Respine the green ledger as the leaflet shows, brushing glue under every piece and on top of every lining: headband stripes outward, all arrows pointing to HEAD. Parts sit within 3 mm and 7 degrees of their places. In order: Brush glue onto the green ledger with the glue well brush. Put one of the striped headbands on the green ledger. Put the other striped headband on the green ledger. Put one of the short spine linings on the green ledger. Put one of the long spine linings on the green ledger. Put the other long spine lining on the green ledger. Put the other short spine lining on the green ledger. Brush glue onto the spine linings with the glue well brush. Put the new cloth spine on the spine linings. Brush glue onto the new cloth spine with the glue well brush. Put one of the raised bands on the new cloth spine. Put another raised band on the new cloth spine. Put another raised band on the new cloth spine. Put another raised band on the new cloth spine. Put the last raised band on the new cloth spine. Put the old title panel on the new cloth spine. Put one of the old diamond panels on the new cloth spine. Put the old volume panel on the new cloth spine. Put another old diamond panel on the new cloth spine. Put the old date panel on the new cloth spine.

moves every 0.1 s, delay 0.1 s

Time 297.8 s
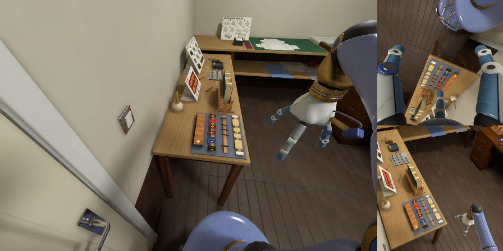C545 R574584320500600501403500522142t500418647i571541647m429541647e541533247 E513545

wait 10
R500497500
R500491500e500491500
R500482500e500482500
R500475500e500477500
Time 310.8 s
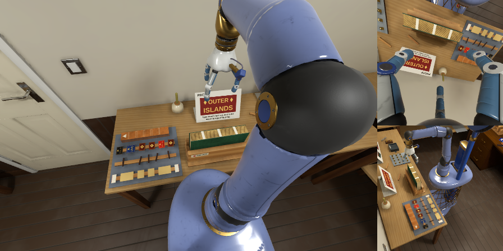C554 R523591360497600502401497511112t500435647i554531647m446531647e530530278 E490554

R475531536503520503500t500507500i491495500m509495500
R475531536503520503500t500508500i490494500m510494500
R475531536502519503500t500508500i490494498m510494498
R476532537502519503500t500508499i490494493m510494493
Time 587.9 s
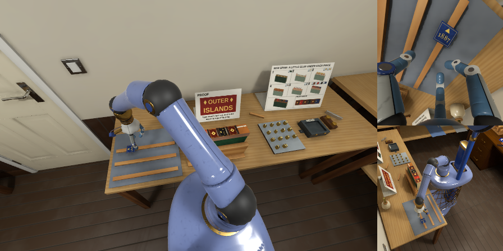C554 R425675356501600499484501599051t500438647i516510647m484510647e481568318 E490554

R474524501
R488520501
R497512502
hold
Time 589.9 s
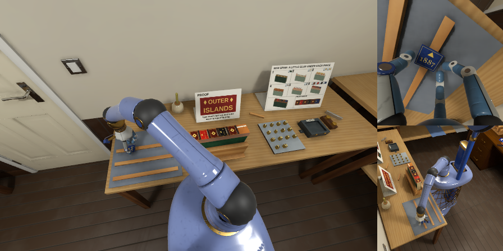C554 R414690357500600500483500599044t500437647i512507647m488507647e471584320 E490554

R500508499
R500503500
hold
hold
Rt500505501
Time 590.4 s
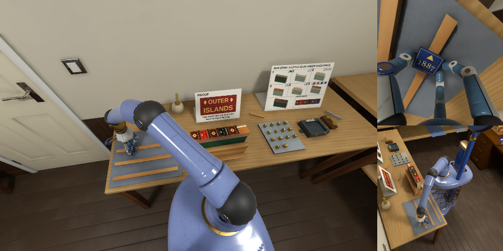C554 R414693357500600500483500599045t500437647i512507647m488507647e471586320 E490554

hold
hold
Rt500502500
hold
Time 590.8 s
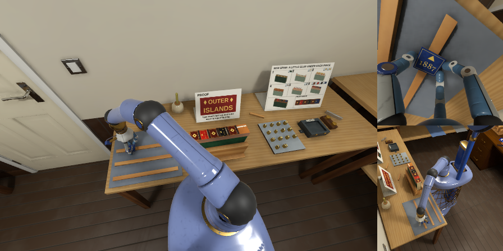C554 R414693357500600500483500599042t500441648i512507647m488507647e471586320 E490554

Rt500501500
Rt500501500
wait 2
Rt500501499
R500499500t500500499
R500493500t500501499
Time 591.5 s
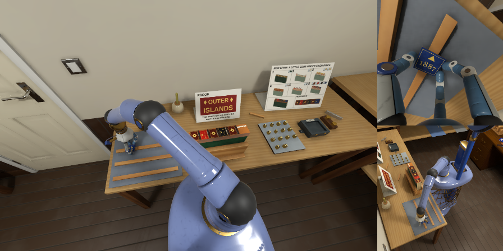C554 R414693357500600500483500599041t500442647i512507647m488507647e471586320 E490554

R501486500t500503500
R508481500t500505500
R516479500t500505500
R521480500t500505500i501499500m501499500
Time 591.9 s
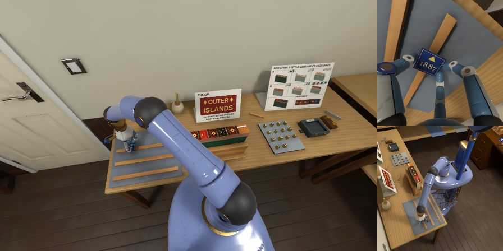C554 R416687357500600500483500599040t500444647i511507647m488507647e472582319 E490554

R523481500t500505500m501499499
R523482500m501498499
R524482501m500497499
R524482501i500497499m500497499
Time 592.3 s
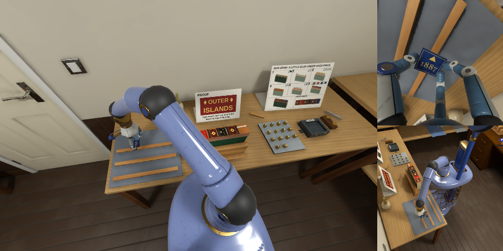C554 R425679357499600500483499599040t500445647i512508647m489508647e479571319 E490554

R524483501i499497499
R524483500
R524482501
R523482501
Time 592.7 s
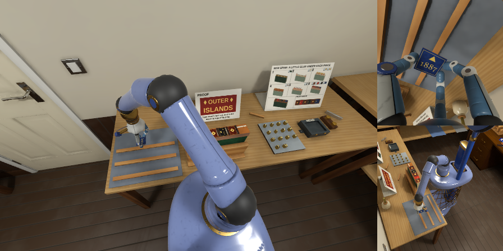C554 R435672357500600500483499599040t500445647i512508647m488508646e486562317 E490554

R523482501
R523482500
R524482500
R524483500
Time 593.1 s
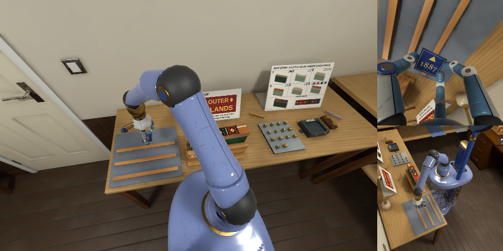C554 R445665357500600500483499599040t500445647i512507647m488508646e493555315 E490554

R524483501499501500500
R523482501
R523482500
R523483500
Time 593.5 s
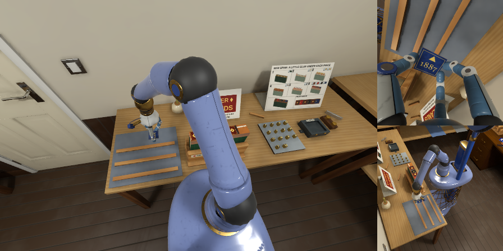C554 R455657358499600500484500599040t500445647i512507647m488508646e501548311 E490554

R524483500
R524482501
R524482501
R523483500
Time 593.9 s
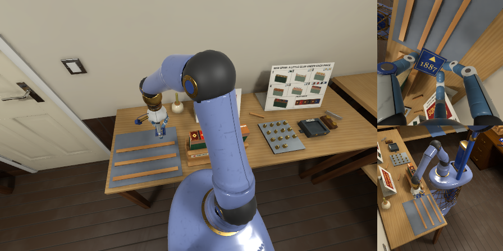C554 R465650358499600500484500599040t500445647i512507647m488508646e508543307 E490554

R523483500
R524484500
R525484501
R526486501
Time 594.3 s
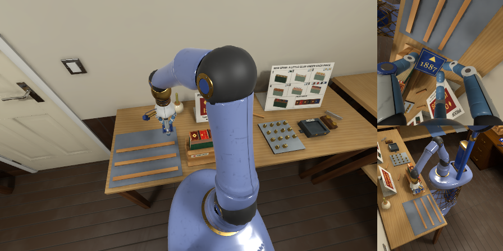C554 R475643358499600500484500599040t500445647i512507647m488508646e514539302 E490554

R527488501
R528491500
R528493500
R529494501500501500500
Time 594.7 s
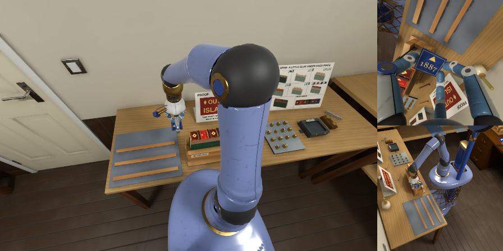C554 R486639358499600500484500599040t500445647i512507647m488508646e519536297 E490554

R529496501
R529498501
R529499500
R529499501
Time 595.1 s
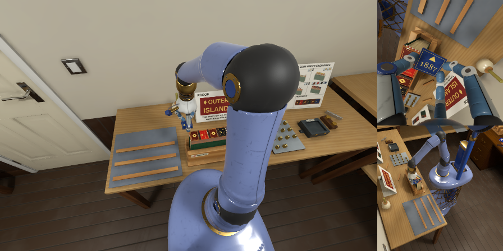C554 R498637358499600500485500599040t500445647i512507647m488508646e523534293 E490554

R530500500
R530500501
R529500501
R529500500
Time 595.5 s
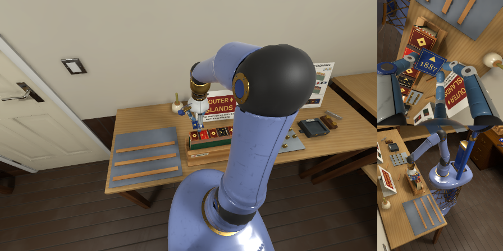C554 R510637358499600500485500599040t500445647i512507647m488508646e526533291 E490554

R529500500500501499500
R529499500
R529499501
R530500501
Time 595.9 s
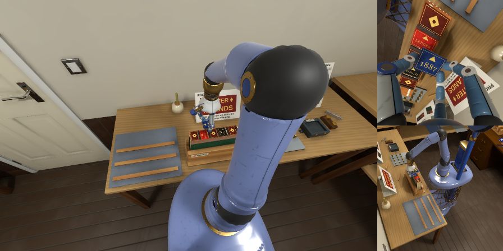C554 R523637358500600500486500599040t500445647i512507647m488508646e529533289 E490554

R529500500
R529500500
R529500500
R530500501
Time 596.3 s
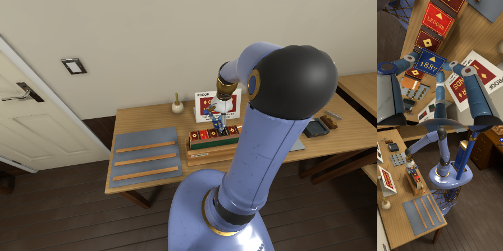C554 R535637358500600500485500599040t500445647i512507647m488508646e531533289 E490554

R529499501
R529499500
R529500500
R529500501
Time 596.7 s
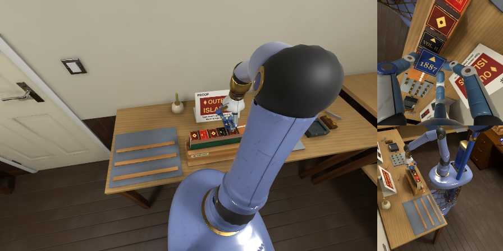C554 R547637358500600500486500599040t500445647i512507647m488508646e534533290 E490554

R530500501500501500500
R530500500
R528501500
R520507500
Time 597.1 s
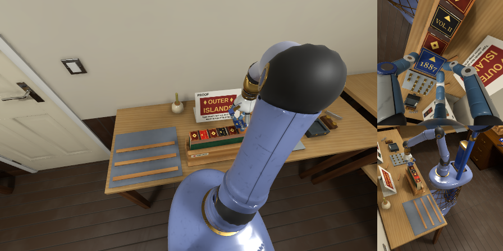C554 R560637359499600500486500599040t500445647i512507647m488508646e537534292 E490554

R512513501
R505510501
hold
hold
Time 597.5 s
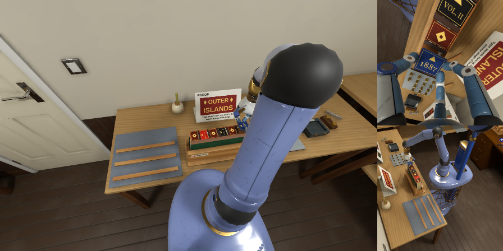C554 R564641359500600500486500599040t500445647i512507647m488508646e539535295 E490554

hold
R500503499
R500506499
R500508499
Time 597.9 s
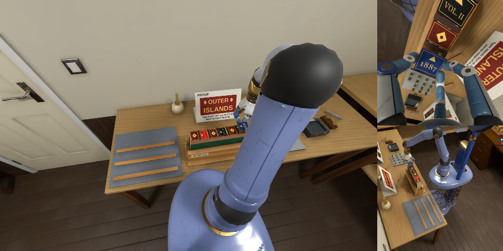C554 R564642359500600500486500599040t500445647i512507647m488508646e539535296 E490554

R500507499
hold
hold
hold
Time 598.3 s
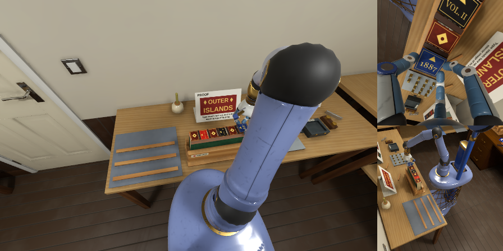C554 R564644358500600500486500599040t500445647i512507647m488508646e539535297 E490554

R501501500
R501501500500501500500
hold
Ri500498500m500498500
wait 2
Rt500496500i501501500m499501500
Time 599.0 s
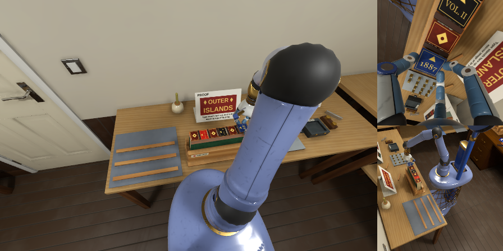C554 R564644358500600500487500599039t500445647i512507647m489508646e539535297 E490554

hold
Rt500496500
Rt500496500i501501500m498500500
hold
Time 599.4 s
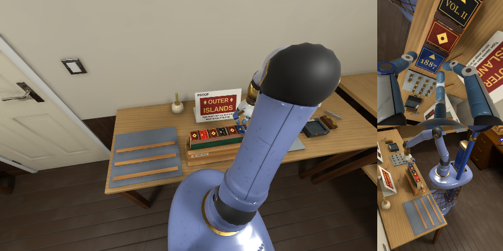C554 R564644358500600500487500599043t500441647i512508646m488508646e539535297 E490554

hold
hold
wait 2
R500492500
R499482499
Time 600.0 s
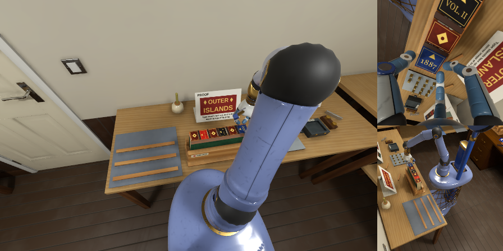C554 R564644358500600500487500599045t500438647i513508646m487508646e539535297 E490554

R493471494t500498500i502501500m498501500
R486466487t500499500
R478466480t500499500
R473468475i502501500m498501500
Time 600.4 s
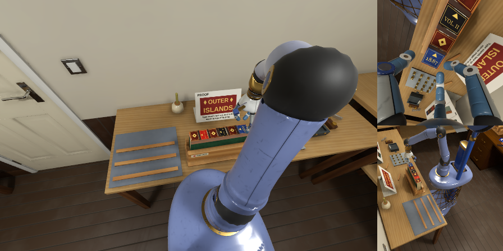C554 R560632355500600501487499599049t500437647i514509646m486509646e537533289 E490554

R470469472
R469470472
R471472474
R474474476
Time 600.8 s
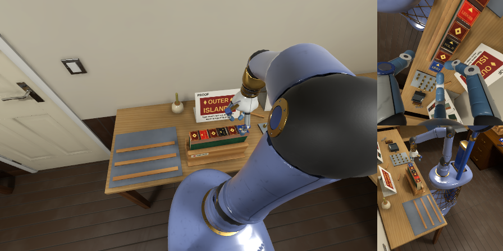C554 R547618342500600501487499599051t500437647i516510646m484509646e531530267 E490554

R480480482
R486487487
R493494494
R497498498
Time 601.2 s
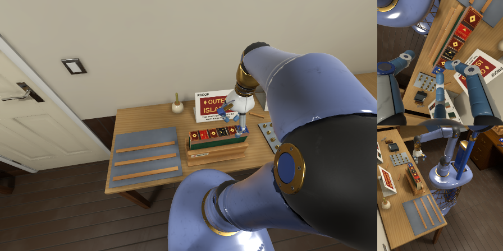C554 R541612337500600501487499599051t500437647i516510646m484509646e530530259 E490554

hold
hold
hold
hold
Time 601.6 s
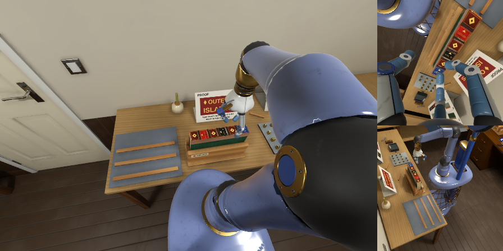C554 R540612336500600500487500599051t500437647i516510646m484509646e530530258 E490554

hold
hold
hold
hold
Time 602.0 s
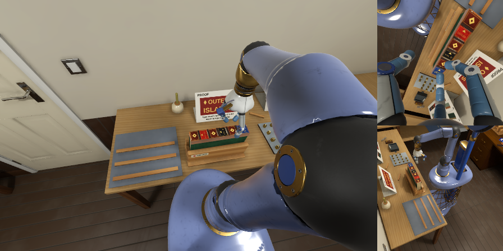C554 R540612336500600500487500599051t500437647i516510646m484509646e530530258 E490554

done
